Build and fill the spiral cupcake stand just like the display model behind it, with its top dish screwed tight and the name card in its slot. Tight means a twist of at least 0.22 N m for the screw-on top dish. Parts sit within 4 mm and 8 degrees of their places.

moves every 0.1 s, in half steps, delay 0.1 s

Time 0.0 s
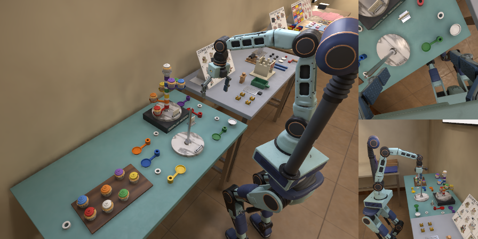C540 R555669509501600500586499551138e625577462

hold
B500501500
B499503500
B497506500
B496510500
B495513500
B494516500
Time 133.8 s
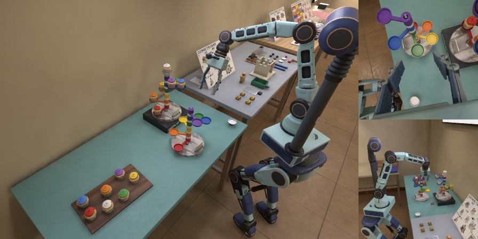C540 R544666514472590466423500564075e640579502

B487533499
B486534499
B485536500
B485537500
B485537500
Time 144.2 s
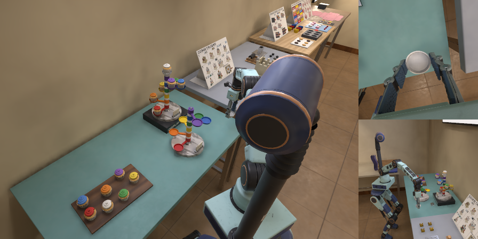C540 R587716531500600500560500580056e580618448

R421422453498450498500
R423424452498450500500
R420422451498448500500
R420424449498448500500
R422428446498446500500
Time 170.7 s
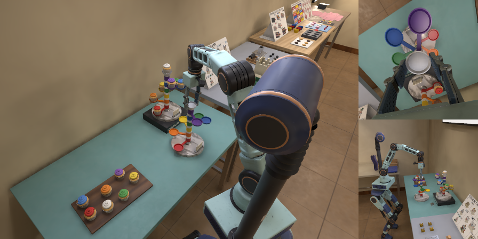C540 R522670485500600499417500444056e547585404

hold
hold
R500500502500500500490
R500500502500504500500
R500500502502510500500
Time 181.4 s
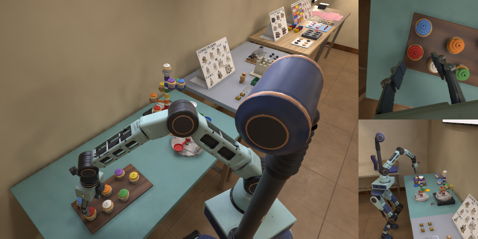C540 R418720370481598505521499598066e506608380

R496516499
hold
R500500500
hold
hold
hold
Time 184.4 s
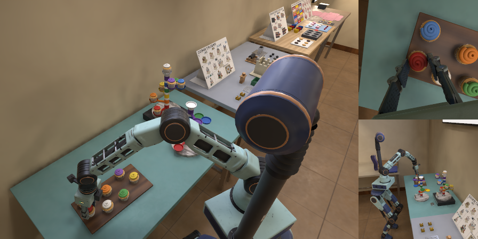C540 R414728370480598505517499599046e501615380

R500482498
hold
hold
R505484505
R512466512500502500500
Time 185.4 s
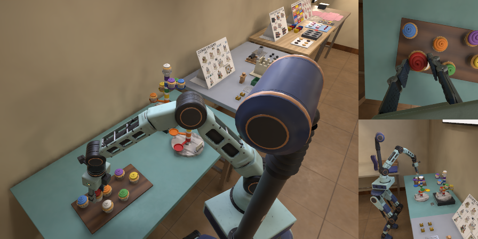C540 R425712381480598508534499594046e512601382

R584480593500542498500
R586486595500544498500
R586488595500546498500
R586490597500546498500
R584492593500544498500
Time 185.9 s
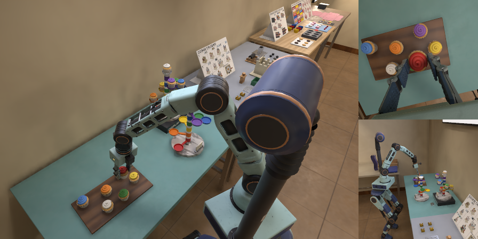C540 R448707407485598515569500572046e528589385

R586494595502546498500
R586496593502546498500
R586498593500546498500
R586502593500546498500
R588506593502548500500
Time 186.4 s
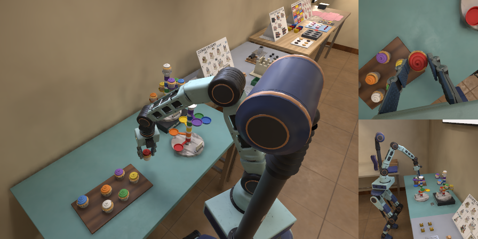C540 R472706433493598519593500536046e538584389

R587510589502548500500
R589518587500548498500
R591526586500550498500
R584532579502548498500
R574534568502542500500
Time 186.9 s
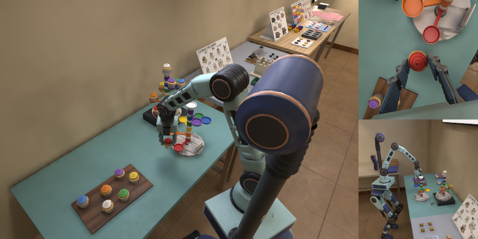C540 R496711457502598520599500490046e540584395

R556538553502534500500
R542538539500526500500
R521534521500516500500
R512528510
R504516501
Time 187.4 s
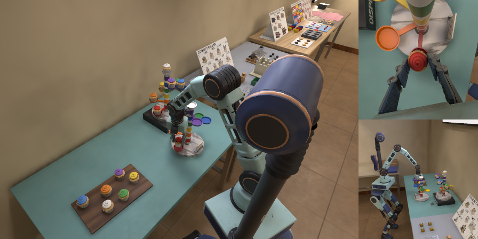C540 R507721468507598518594500465046e537589404

hold
R500500500
hold
R500502500
R500508500
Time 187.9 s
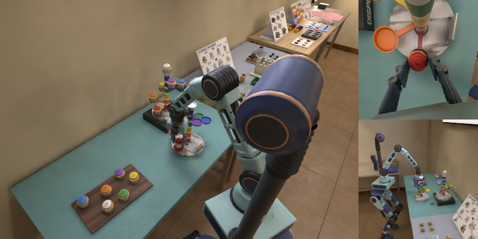C540 R508722468507598519594500466046e536590405

R498516500
R498518500
R498516500
R500512498
R500512500500500500520
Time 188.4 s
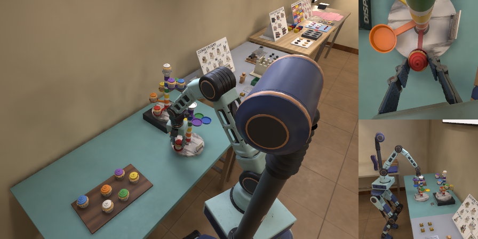C540 R507726468507598519594500466046e534592406

R500508500
hold
hold
R500500500
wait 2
R497484494
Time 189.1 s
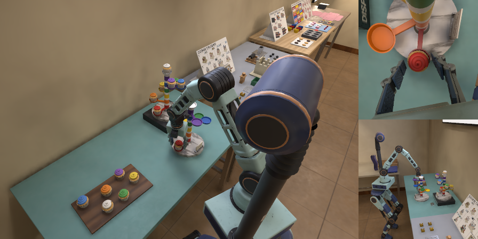C540 R507727468507598519594499466066e533593407

R492468489
R481454478500496500500
R469450468498492500500
R451452454496488501500
R435458442496484501500
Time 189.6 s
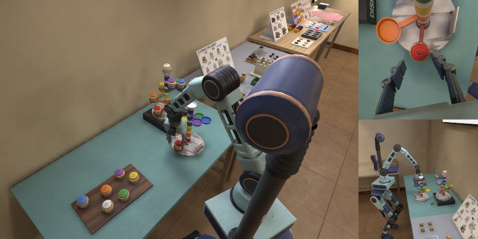C540 R503718463506598519595500468066e536588401

R426472436496482501500
R420482434496480501500
R418490437496480501500
R418494433496480501500
R418494433498480500500
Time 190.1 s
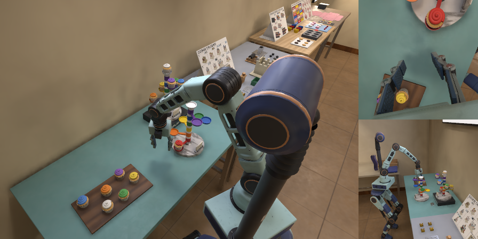C540 R484711446503599516599499485066e535587394

R418494433498478500500
R422496434498478500500
R420498432498476502500
R422500430500476502500
R423502428502476502500
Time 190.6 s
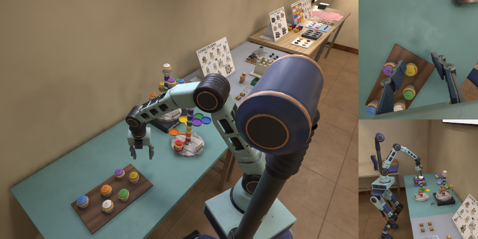C540 R462710428500599515600499506066e527590388

R425504428502476502500
R423504428502474502500
R424508430502474502500
R423512428502472502500
R429522437504474501500
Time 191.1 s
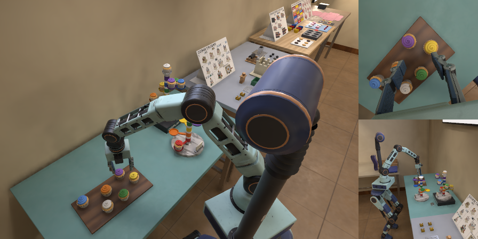C540 R441711408496598517596499529066e517597382

R436532446505476503500
R450542463503480504500
R469542480503484504500
R483538492500490502500
R492528499
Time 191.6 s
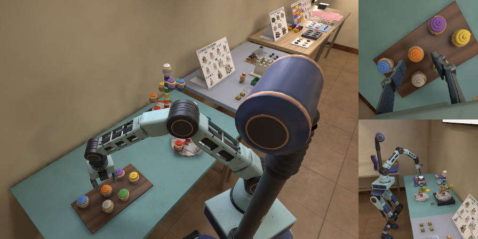C540 R426719396491598519588499548066e507607377

R496514503
R500504502500500502500
hold
R500500500
R500504500
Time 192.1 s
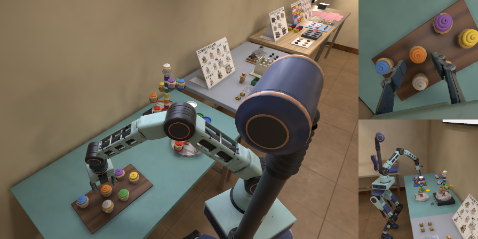C540 R425723396490598519587499550066e505609378

R498516502
R497532506
R495540509
R495540509
R497536506
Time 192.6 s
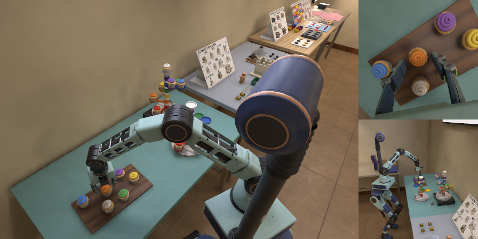C540 R424729397490598519587499550066e503612378

R497528505
R498516502
hold
hold
R500500500500500500479
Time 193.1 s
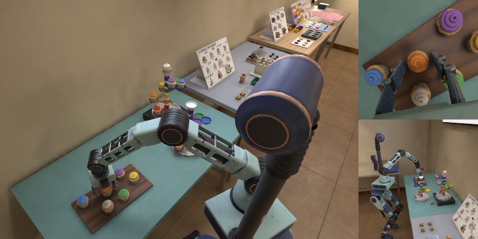C540 R423735398490598519587499550066e501616379

R500502500
hold
hold
hold
hold
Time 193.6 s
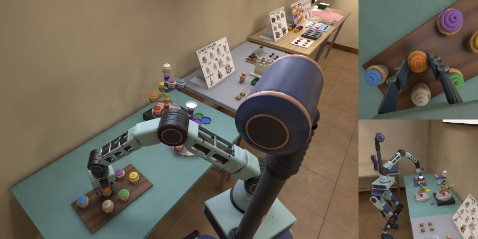C540 R423735398490598519587499550048e501616379

hold
hold
hold
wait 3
R500490500
R500476500
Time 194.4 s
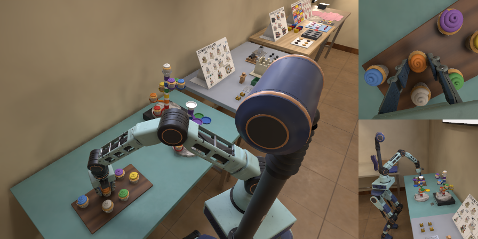C540 R423735398490598519587499550046e501616379

R500464500
R500458502
R500462502
R500468500
R500482498
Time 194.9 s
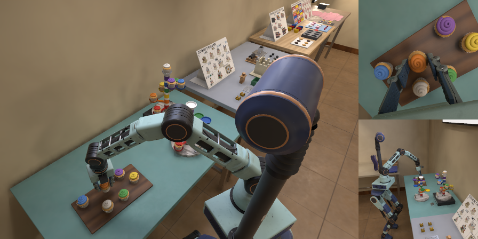C540 R424726398490598519587499550046e504611379

hold
hold
hold
R503482508
R510466515
R520450527500508500500
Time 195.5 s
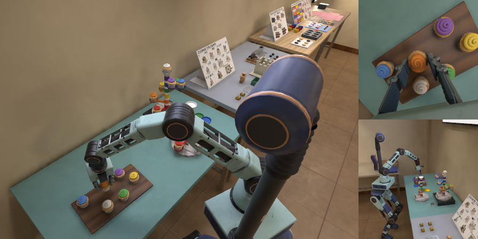C540 R424723398490598519587499550046e505609379

R532446540500514500500
R545448560500520500500
R559456577500526500500
R564466582500528498500
R566470584500528498500
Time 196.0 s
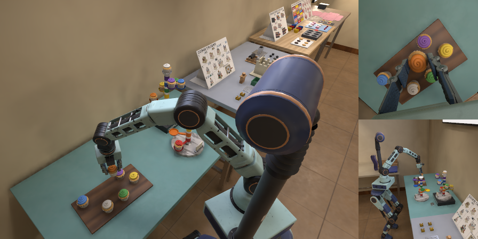C540 R434710412492598520593500537046e514600383

R566476584500526500500
R569478585500528500500
R569480585500528498500
R569480585500528498500
R569482585500526500500
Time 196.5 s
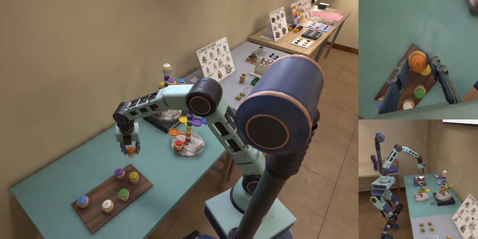C540 R452703435498598521599500511046e523593389

R570484583502526500500
R570486585502528498500
R570488585500528498500
R570494583500526500500
R572496583500526500500
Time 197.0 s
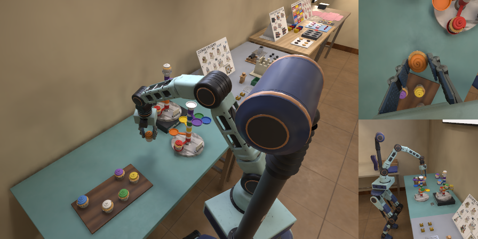C540 R471699458503598521599500485046e530591396

R574502583500528500500
R574512581500528500500
R571522575502526498500
R566528567502524498500e506518542
R551536549502520500500
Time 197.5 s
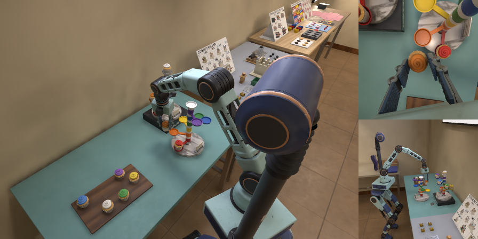C540 R491701480508598519592500461046e532593406

R537538535502516500500
R519536520500510500500
R510530511
R503516504
hold
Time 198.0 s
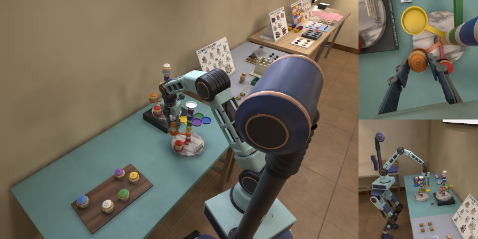C540 R499711489511598517586499449046e532598413

hold
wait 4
R500498500
hold
hold
hold
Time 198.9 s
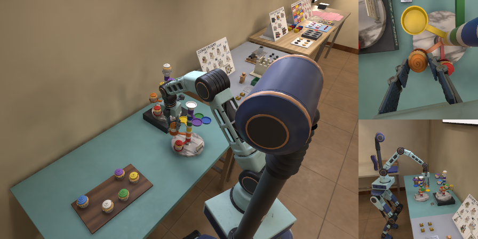C540 R499711489511598518586499450046e532598413

R502508498
R502518498
R502520500
R500516500
R500512500
R500510500502500500520
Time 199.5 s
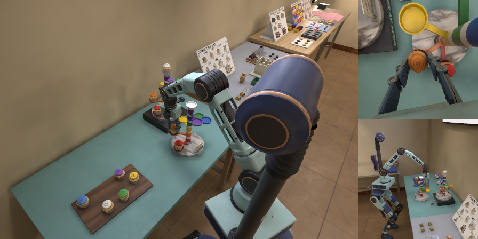C540 R500715489511598518586499450046e531599414

R500506500
R500504500500500500500
R500502500
hold
hold
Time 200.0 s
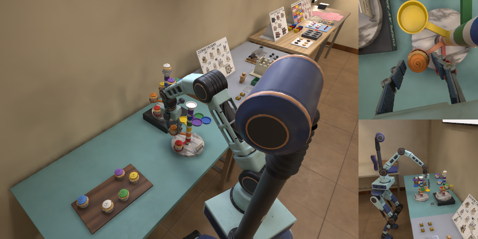C540 R500717489511598518586500450066e530600415

R497482494
R494466487
R486452472500498500500
R476448457500496500500
R463456437502494500500
